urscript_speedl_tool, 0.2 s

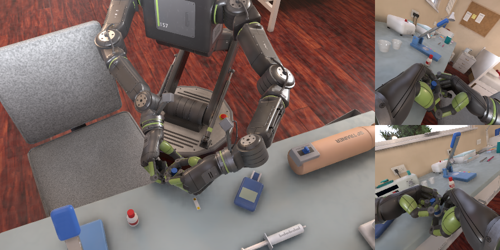R -35 703 425, 65 54 -53, -54 -16 -83, 21, tips 17 22 106, 16 73 108, 6 44 74, -10 41 66, -22 40 59. L -55 680 430, -79 46 41, 48 4 88, 0, tips 17 -40 106, 20 -50 107, 7 -45 62, -10 -43 55, -22 -42 51. Camera 720, 0 76 65, 100 1 0

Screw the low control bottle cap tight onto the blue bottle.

speedl(in_tool([0.000, 0.000, 0.000, 0.00, 0.00, 0.00]), a=5) # right
rq_move(198) # right
set_thumb([0.000, 0.000, 0.000]) # right
set_index([0.000, 0.000, 0.000]) # right
set_middle([0.000, 0.000, 0.000]) # right
set_ring([0.000, 0.000, 0.000]) # right
set_little([0.000, 0.000, 0.000]) # right
speedl(in_tool([-0.005, 0.002, -0.006, 0.00, 0.00, 0.00]), a=5) # left
rq_move(255) # left
set_thumb([-0.006, 0.050, 0.020]) # left
set_index([-0.008, -0.052, 0.013]) # left
set_middle([0.000, 0.004, 0.016]) # left
set_ring([0.001, 0.007, 0.016]) # left
set_little([-0.001, 0.003, 0.011]) # left
